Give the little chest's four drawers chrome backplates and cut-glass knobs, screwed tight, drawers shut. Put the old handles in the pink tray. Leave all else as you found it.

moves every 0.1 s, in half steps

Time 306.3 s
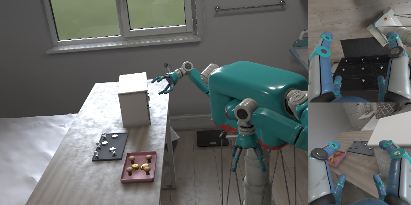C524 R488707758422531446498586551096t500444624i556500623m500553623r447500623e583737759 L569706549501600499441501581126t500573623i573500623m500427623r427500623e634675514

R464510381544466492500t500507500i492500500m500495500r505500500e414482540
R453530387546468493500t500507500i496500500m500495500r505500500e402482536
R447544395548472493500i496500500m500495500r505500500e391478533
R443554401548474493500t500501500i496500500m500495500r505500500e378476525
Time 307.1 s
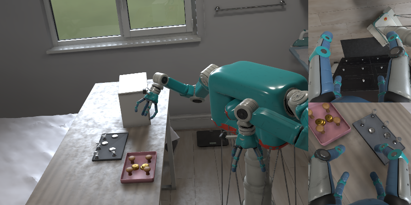C524 R463729713451576458475534591075t500454624i546500623m500543623r457500623e546726768 L569706549501600499441501581126t500573623i573500623m500427623r427500623e634675514

R425568417547476489500t500505500i495500500m500495500r505500500
R418564417548474485500t500505500i495500500m500495500r505500500
R415556418546472481500t500505500i495500500m500495500r505500500
R414538423541468476500t500506500i495500500m500496500r504500500
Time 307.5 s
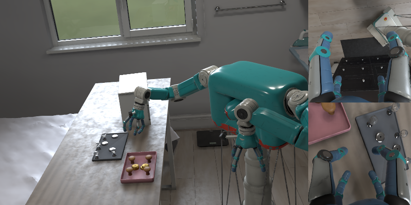C524 R445744695467592479459506591063t500461624i541500623m500537623r463500623e515717757 L569706549501600499441501581126t500573623i573500623m500427623r427500623e634675514

R415522427536466474500i495500500
R428506435527470474500t500504499i495500499m500496499r504500499
R442496445519472475500t500501500i497500500m500499500r501500500
R452486450512474479500
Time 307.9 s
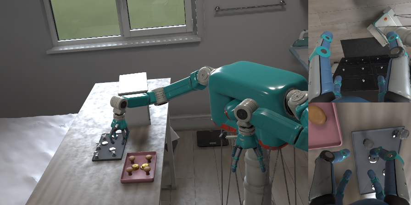C524 R428747681489599496439497579055t500466623i535500623m500534623r466500623e493708731 L568706549501600499441501581126t500573623i573500623m500427623r427500623e634674514

R464480455508476485500
R480480464503482491500
R497486478501490496500
hold
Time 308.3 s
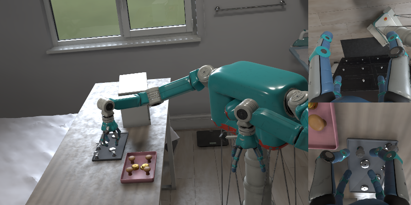C524 R422745676501600500431500572056t500465624i535500623m500535623r465500623e487701717 L568706549501600499441501581126t500573623i573500623m500427623r427500623e634674514

hold
hold
hold
R512486479
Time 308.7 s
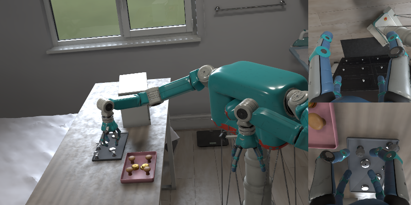C524 R422745677501600500431500573056t500465624i535500623m500535623r465500623e487701717 L569706549501600499441501581126t500573623i573500623m500427623r427500623e634674514

hold
hold
Rt500502500i498500500m500499500r501500500
R513492481t500503499i497500499m500497499r503500499
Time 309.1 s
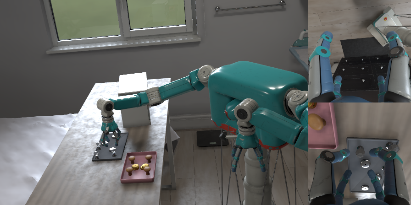C524 R422745676501600500431500573056t500465624i535500623m500534623r466500623e487701717 L569706549501600499441501581126t500573623i573500623m500427623r427500623e634674514

R511500482496492506500t500507498i491500498m500492498r508500498
R510508480t500505500i495500500m500495500r505500500
R510514480t500504501i496500501
R512516479498492507500t500503501i497500501m500497501r503500501
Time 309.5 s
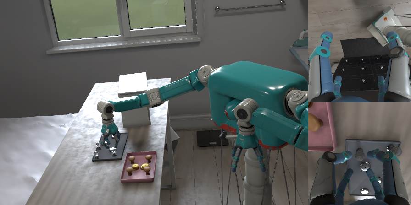C524 R421749676501600500431501572045t500471623i529500623m500529622r471500622e487702716 L569706549501600499441501581126t500573623i573500623m500427623r427500623e634674514

R512516477t500502500i498500500m500498500r502500500
R511512475t500506498i491500497m500492498r508500498
R511506475496492506500t500502499i498500499m500499500r501500500
R512500477t500505498i493500498m500494498r506500498
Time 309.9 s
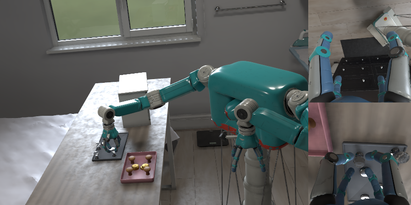C524 R421755676500600501431500572037t500475623i524500622m500525622r475500622e488705715 L569706549501600499441501581126t500573623i573500623m500427623r427500623e634674514

R512494477t500499501i502500501m500501501r499500501
Rt500502500i497500500m500497500r503500500
Rt500505499i493500498m500492498r508500498
Rt500503501i498500501m500498501r502500501
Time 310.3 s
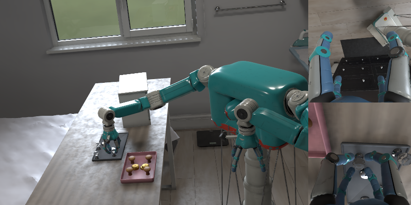C524 R421758676501600501431500573031t500478622i521500622m500522622r478500622e488705715 L569706549501600499441501581126t500573623i573500623m500427623r427500623e634674514

Rt500503501i498500501m500498501r502500501
Rt500502501i499500502m500499502r501500502
Rt500504500i497500501m500497501r504500501
Rt500504500i496500500m500495500r505500500
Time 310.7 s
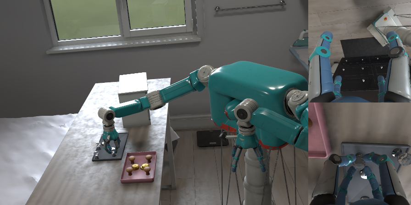C524 R421758676501600501431500573025t500481623i519500623m500520623r480500624e488705715 L569706549501600499441501581126t500573623i573500623m500427623r427500623e634674514

R512480473t500502499i497500498m500496498r504500498
Rt500505497i493500496m500491495r509500495
Rt500506496i492500495m500490494r510500494
Ri493500497m500491496
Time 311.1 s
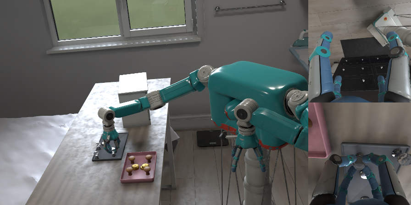C524 R421758676501600501431500573022t500482623i516500622m500518622r482500623e488705715 L568706549501600499441501581126t500573623i573500623m500427623r427500623e634674514

Rr509500496
Rm500492497
hold
hold
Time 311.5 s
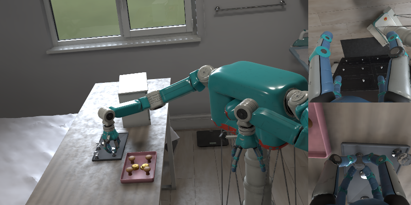C524 R421758676501600500431500573022t500482622i516500622m500518622r482500622e488705715 L569706549501600499441501581126t500573623i573500623m500427623r427500623e634674514

hold
hold
R514478472
R514476470
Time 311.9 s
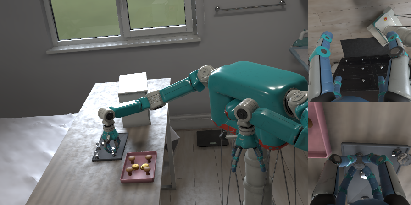C524 R421757676501600500431500573022t500482622i516500622m500518622r482500622e488705715 L568706549501600499441501581126t500573623i573500623m500427623r427500623e634674514

hold
hold
hold
R513470477
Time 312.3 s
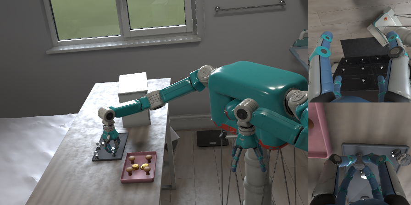C524 R421757676501600501431500573022t500482622i516500622m500518622r482500622e488705715 L568706549501600499441501581126t500573623i573500623m500427623r427500623e634674514

R513456477
R512442479
R512432479
R514438479
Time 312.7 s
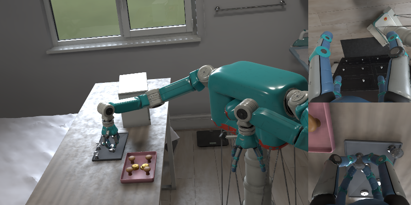C524 R421749676500600500431500572022t500482622i516500622m500518622r482500622e487702716 L569706549501600499441501581126t500573623i573500623m500427623r427500623e634674514

R513450481
R510456491498492507500
R505452503497488511500
R504438524495484516500
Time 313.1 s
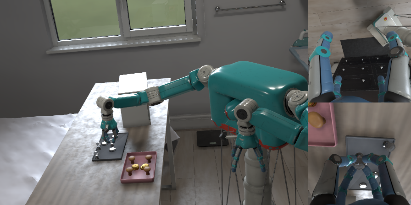C524 R420741678498600500429498571022t500482622i516500622m500518622r482500622e487700718 L568706549501600499441501581126t500573623i573500623m500427623r427500623e634674514

R502424546494482519500
R508414563493480523500
R520408574492478528500
R540412577490476528500
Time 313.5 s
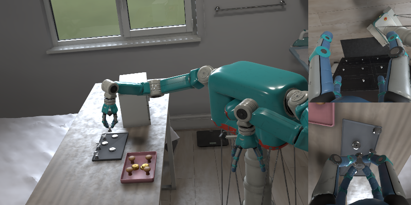C524 R420727689485599496423491563022t500482622i516500622m500518622r482500622e490695736 L568706549501600499441501581126t500573623i573500623m500427623r427500623e634674514

R558424582490478528500t500506497i493499497m500491495r509499496
R571442578490480526500t500507497i492499497m500489495r511499496
R578454571491482524500t500508497i490499496m500488494r512499495
R582466564490482522500t500509496i490499495m500487494r513499494
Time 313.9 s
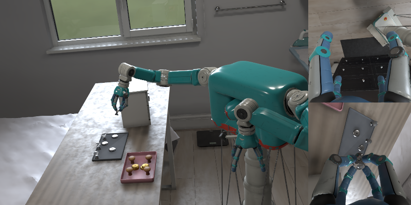C524 R433709707463592484416475548022t500483622i516500622m500518622r482500623e506692760 L569706549501600499441501581126t500573623i573500623m500427623r427500623e634675514

R584476557488484523500i490499495r513499494
R586484556488486523500i490499495r513499494
R596488561487484525500i490499495r513499494
R606492569488484527500
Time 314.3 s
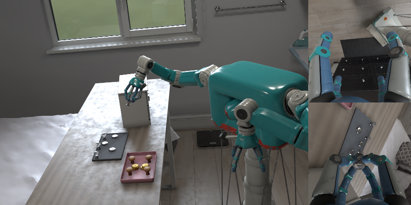C524 R451704720449582473417462540021t500483622i516500622m500517622r482500622e526704773 L568706549502600499441501581126t500573623i573500623m500427623r427500623e634675514

R611498577487486532500
R610504580488486533500
R603512584488488535500
R595520591489490537500e616590448
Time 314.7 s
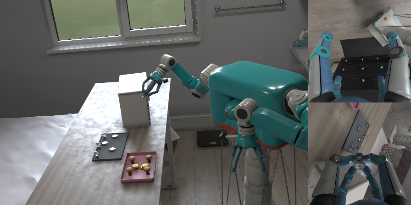C524 R473704737434564462425444535021t500483622i516500622m500517622r482500622e557725772 L569706549501600499441501581126t500573623i573500623m500427623r427500623e634675514

R583530599492494540500
R570540606495500542500
R553548611497504543500t500507497i493499497m500490496r511499495
R536554612501508542500t500506497i495499498m500492497r508499496e507548432
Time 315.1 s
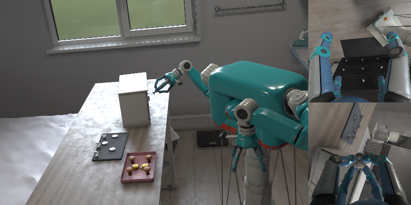C524 R487710759418540459446424536021t500483622i516500622m500517622r482500622e581739756 L569706549501600499441501581126t500573623i573500623m500427623r427500623e634675514

R520560613506512538500i495499498r508499496
R507564611509514535500t500507497i493499497m500490496r510499496
R500568609510518532500t500508496i491499496m500489494r512499495
R495570609514520529500t500509496i490499495m500487494r513499494
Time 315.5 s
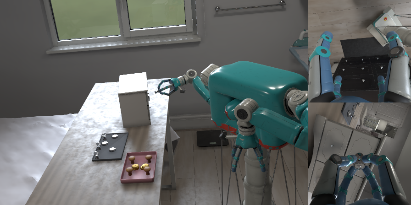C524 R489722784406518470472411536022t500483622i516500622m500518622r482500622e580746747 L569706549501600499441501581126t500573623i573500623m500427623r427500623e634675514

R493572607514522525500i490499495r513499494
R492574604515522520500i490499495r513499494
R493570595514522517500i490499496r513499494
R494560580513520515500i491499496r513499494
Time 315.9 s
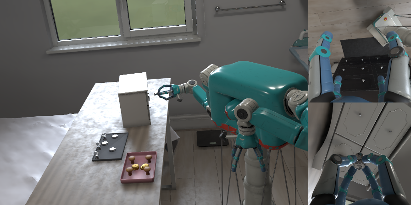C524 R487736804401505484490405530021t500483622i516500622m500517622r482500622e571746748 L569706549501600499441501581126t500573623i573500623m500427623r427500623e634675514

R498544559509516510500i491499496r513499494
R500528538506510504500i490499496r513499494
R502514518t500507496i493499496m499490495r510499495
Rt500506497i495499497m499492496r508499496
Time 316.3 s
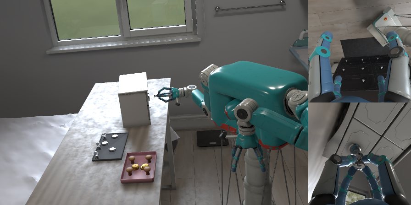C524 R486744816400499494499403525021t500483622i516500622m500517622r482500622e567745751 L569706549501600499441501581126t500573623i573500623m500427623r427500623e634675514

Ri495499497r508499496
Ri495499498r508499496
Ri495499498r508499496
Ri495499498r508499496
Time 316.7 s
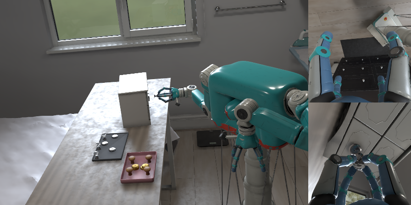C524 R486744816400500494499403524022t500483622i517500622m500518622r482500622e567745751 L569706549501600499441501581126t500573623i573500623m500427623r427500623e634675514

R505502503501500502500i494499498r508499497
R506504504i494499498r508499497
R503502503i494499498r508499497
Ri495499498r509499497
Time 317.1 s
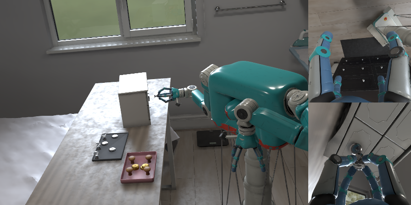C524 R487745816400499494500403524022t500483622i516500622m500518622r482500622e566745751 L568706549501600499441501581126t500573623i573500623m500427623r427500623e634675514

Ri495498498r509499497
Ri495498497r509499496
R502502499i494498498r509498496
R496506499i494498498r509498496
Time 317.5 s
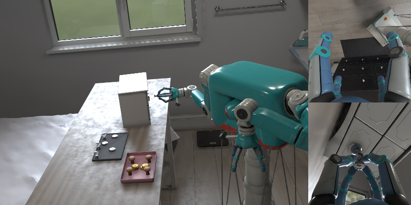C524 R486745816400499494499403524022t500483622i517500622m500518622r482500622e566745751 L568706549501600499441501581126t500573623i573500623m500427623r427500623e634675514

R489508499i494498498r508498496
R480512498500498500500i494498497r508498496
R479512499i494498497r508498496
R483510499i494498497r508498496
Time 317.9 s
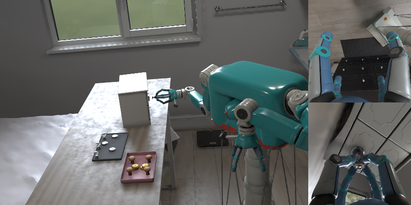C524 R482747816400499493499403524022t500483622i516500622m500518622r482500622e563744752 L568706549501600499441501581126t500573623i573500623m500427623r427500623e634675514

R489504499i495498498m500492497r509498496
R491502499i495498498r509498497
R493500498i495498498r509498497
R496500499i495498498r508498497
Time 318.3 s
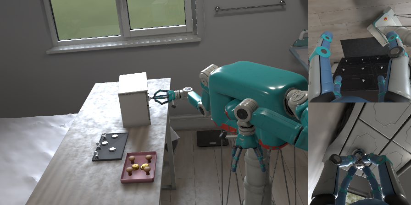C524 R479747816400499493499403524022t500483622i517500622m500518622r482500623e562744752 L569706549501600499441501581126t500573623i573500623m500427623r427500623e634675514

Ri495498497r509498496
R502502499i494498497r509498496
Ri494498497r509498496
Ri494498497r508498496
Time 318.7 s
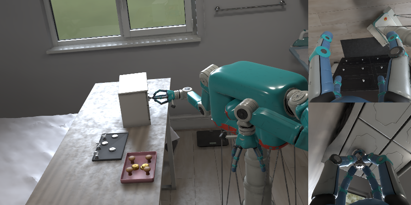C524 R479747816400499493499403524022t500483622i517500622m500518622r482500622e561744752 L569706549501600499441501581126t500573623i573500623m500427623r427500623e634675514

Ri494498497r508498496
Ri494498497r508498496
R504502499497500499500i494498498r508498496
R502502499463500497500i494498498r508498496
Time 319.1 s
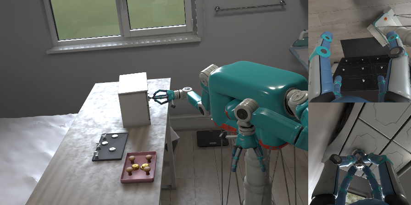C524 R479747816400500493499403525022t500483622i517500622m500518622r482500622e561744752 L569706549501600499441501581126t500573623i573500623m500427623r427500623e634675514

R502500499417498496500i494498498r508498497
R502500499389498494500t500507497i493498497m500490495r509498496
R502500499380498493500i491498496m500488494r511498495
R502500499379500491500t500508496i490498495m500487493r512498494e479500500
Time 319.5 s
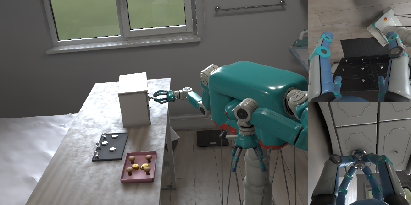C524 R479747816400498493495445583021t500483622i517500622m500518622r482500622e563743753 L569706549501600499441501581126t500573623i573500623m500427623r427500623e634675514

R502500499380500493500i490498495m500487494r513498494
R503502501380500493500i490498495r512498494
R503502501380498493500i490498495r512498494
R503502501380498493500i490498495r512498494
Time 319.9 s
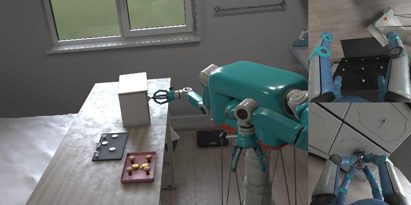C524 R479747816400498494494530595021t500483622i516500622m500517622r482500622e564743753 L569706549501600499441501581126t500573623i573500623m500427623r427500623e634675514

R503502501380500493500i490498495m500488494r512498494
R503502501380500493500i490498495r512498494
R503502501380500493500t500509496i490498495r512498494
R503502501380498493500i490498495r512498494
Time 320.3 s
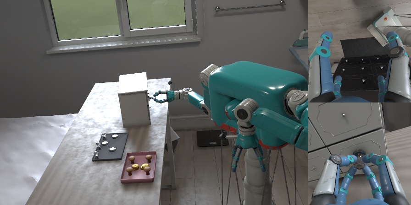C524 R479747816400498496497593536021t500483622i516500622m500517622r482500622e566743754 L569706549501600499441501581126t500573623i573500623m500427623r427500623e634675514

R503502501380498493500i491498495r512498494
R503504501382500492500i491498495r512498494
R503504501382500492500i491498496r512498494
R507504502414500494500i491498496r513498494
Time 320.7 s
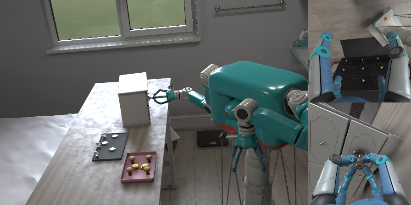C524 R479747817400499496501592460021t500483622i516500621m500517622r482500622e570742755 L569706549501600499441501581126t500573623i573500623m500427623r427500623e634675514

R511504503463500497500i491498496r513498494
R517502501i491498496r513498494
R523502501i490498496r512498494
R521502501500500500500i490498495r512498494
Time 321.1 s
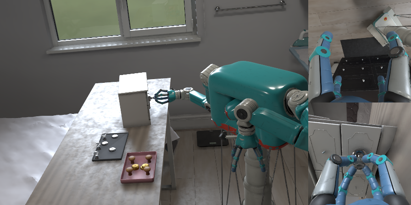C524 R480747817400500496502577437021t500483622i516500622m500517622r482500622e572741755 L568706549501600499441501581126t500573623i573500623m500427623r427500623e634675514

Rt500508496i491498496m500489495r511498495
Rt500506498i495498498m500493497r508498497
R504500499i495498498r508498497
Ri495498498r508498497
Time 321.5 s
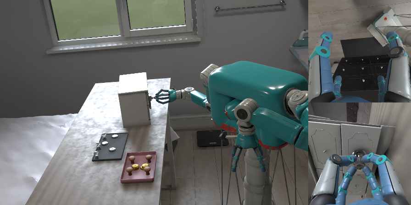C524 R482747817400500496502577437021t500483622i517500622m500518622r482500622e573741755 L569706549501600499441501581126t500573623i573500623m500427623r427500623e634675514

Rt500506497i494498497r508498496
R497502499i494498497r508498496
R491502499i494498497r508498496
R487502498i494498497m500492496r509498496
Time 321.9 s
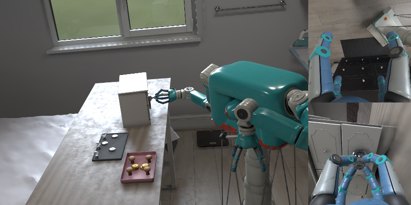C524 R481747817400500496502577437021t500483622i516500622m500518622r482500622e572741755 L569706549501600499441501581126t500573623i573500623m500427623r427500623e634675514

R485502499i494498497r509498496
R489502497500498500500t500503499i497499499m500496499r504499499
R497502497503496501500t500499500i501500500m500501500r499500500
R504502499537498503500t500498500i502500500m500502500r498500500
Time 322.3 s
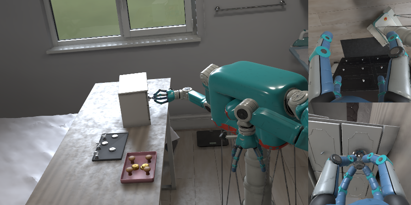C524 R479747817400500495503578437022t500483622i517500622m500518622r481500622e570741756 L569706549501600499441501581126t500573623i573500623m500427623r427500623e634675514

R506502500584500506500t500497500i503500500m500503500r497500500
R508500498612500508500t500496500i504500500m500504500r496500500
R506500498618500508500i504500500m500504500
R504500501618502508500i504500500r498500500
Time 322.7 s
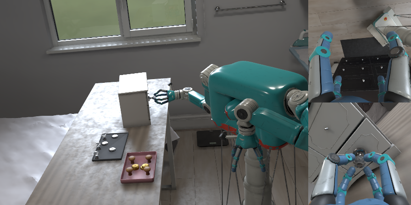C524 R479747816400500494499600506030t500478622i520500622m500522622r477500623e568742755 L568706549501600499441501581126t500573623i573500623m500427623r427500623e634675514

R503500501618500508500t500498500i504500500m500503500r498500500
R504500501619500510500t500498501i503500501m500502501
R504500499619500510500m500502501
R502502499618502508500i502500501
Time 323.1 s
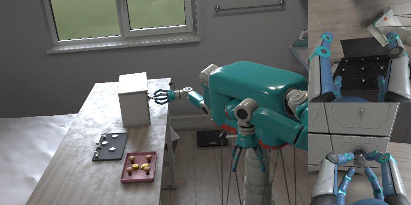C524 R480747816400499494495558581035t500476623i524500623m500524623r476500623e566743753 L569706549501600499441501581126t500573623i573500623m500427623r427500623e634675514

R502500499620502507500t500499500
R504500501618500508500r499500501
R504500501618500508500
R502500499619500510500
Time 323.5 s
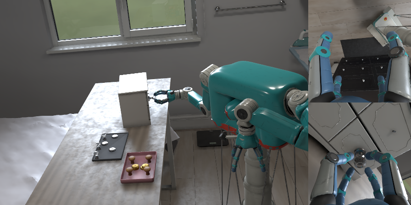C524 R479747816400500494495473596037t500475623i525500623m500525623r475500623e564744753 L569706549501600499441501581126t500573623i573500623m500427623r427500623e634675514

R502500499621500509500t500501500i498500500m500499500r502500500
R504502499620502507500t500502499i496500499m500497499r504500498
R504500501618502508500t500501500i499500500m500499500r502500500
R502500499582500507500t500504500i495500500m500496500r505500500
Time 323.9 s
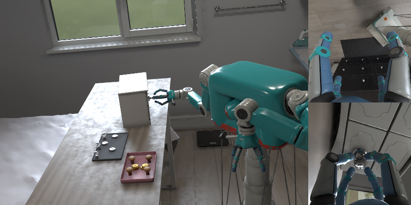C524 R479747816400500495498408539034t500476623i523500623m500523623r477500622e562744752 L569706549501600499441501581126t500573623i573500623m500427623r427500623e634675514

Rm500496501
R502502499506500500500t500504500r505500500
Rt500504500i495500500m500495500r505500500
Rt500504500
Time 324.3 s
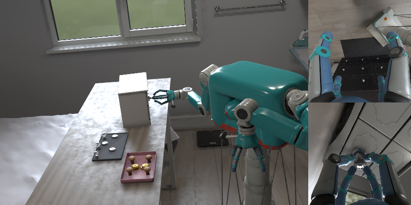C524 R479747816400500494499403525026t500480623i519500623m500520624r481500623e561744752 L569706549501600499441501581126t500573623i573500623m500427623r427500623e634675514

Rt500502499i495500498m500494498r505500498
R504500499496500501500t500505497i490500495m500490495r510500495
R502500499464500499500t500508495i485500492m500485492r515500492
R502502499418500495500i486500493r514500493
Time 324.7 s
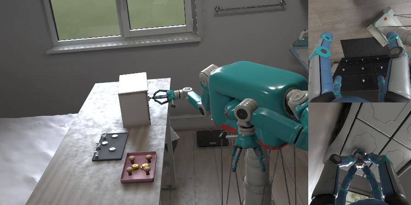C524 R479747816400499494499406535021t500483622i517500623m500517623r483500623e562744752 L568706549501600499441501581126t500573623i573500623m500427623r427500623e634675514

R502502499390500492500t500506497
R502502499382500492500i487500494m500487494
R502502499380498493500
R502502499380498493500
